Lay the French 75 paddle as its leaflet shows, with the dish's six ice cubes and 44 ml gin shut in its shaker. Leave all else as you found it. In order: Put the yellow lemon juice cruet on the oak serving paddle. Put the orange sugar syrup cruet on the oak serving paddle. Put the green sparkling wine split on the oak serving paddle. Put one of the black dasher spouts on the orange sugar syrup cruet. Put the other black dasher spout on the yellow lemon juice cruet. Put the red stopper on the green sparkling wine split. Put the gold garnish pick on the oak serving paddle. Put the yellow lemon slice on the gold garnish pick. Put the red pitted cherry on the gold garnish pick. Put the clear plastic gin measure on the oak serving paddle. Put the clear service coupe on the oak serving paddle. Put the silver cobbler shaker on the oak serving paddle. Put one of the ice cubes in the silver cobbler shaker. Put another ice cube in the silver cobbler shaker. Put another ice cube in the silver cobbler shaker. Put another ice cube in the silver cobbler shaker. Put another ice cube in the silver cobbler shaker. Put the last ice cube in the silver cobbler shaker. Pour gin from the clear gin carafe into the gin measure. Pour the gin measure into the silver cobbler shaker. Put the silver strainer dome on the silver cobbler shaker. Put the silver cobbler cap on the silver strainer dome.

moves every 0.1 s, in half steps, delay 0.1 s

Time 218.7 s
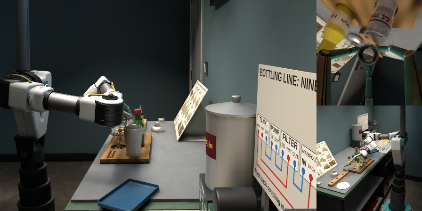C512 R461597633550554568423491563051t500466699i528514698m472514698e455559499

R492496498522500490500t501529492i464473485e466598464
R496490498522500490500t501529492e462592464
R496490498518500490500t501529492i465474485e466576468
R496490498514500490500t501529492i466474485e468560474
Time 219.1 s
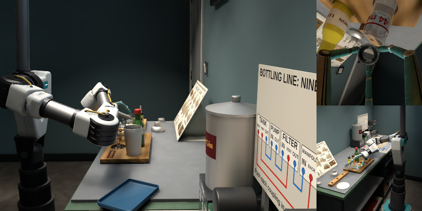C512 R461596633552542574422488562051t500466699i528514698m472514698e449575494

R496492498514500492500t501529492i465474485e470554476
R496494500512500494500t501529492e474544480
Rt501529492
Rt501529492
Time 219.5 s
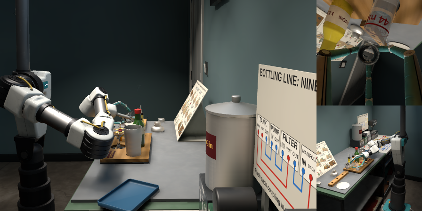C512 R460594632554535577422486561051t500466699i528514698m472514698e445583491

Rt501529492
Rt501529492
Rt501529492
Rt501529492
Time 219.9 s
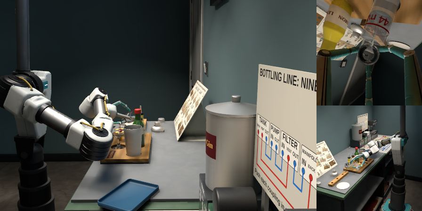C512 R460594632554534577422486561051t500466699i528514698m472514698e445583491

Rt501529492
Rt501529492
Rt501529492
Rt501529492
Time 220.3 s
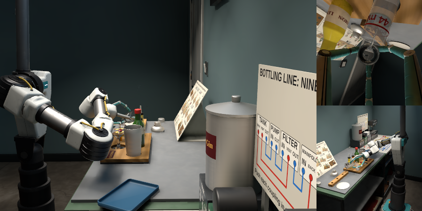C512 R460594632554534577422486561051t500466699i528514698m472514698e445583491

Rt501529492
Rt501529492
Rt501529492i466473485
Rt501529492
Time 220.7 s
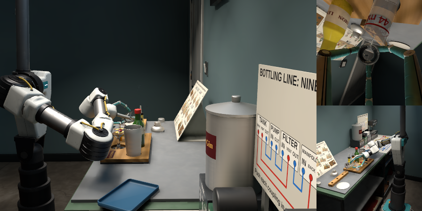C512 R460594632554534577422486561051t500466699i528514698m472514698e445583491

Rt501529492
R498496500502500498500t501530492i466474486e490512492
R498496500504500498500t501530492e484524490
Rt501529492e484522490
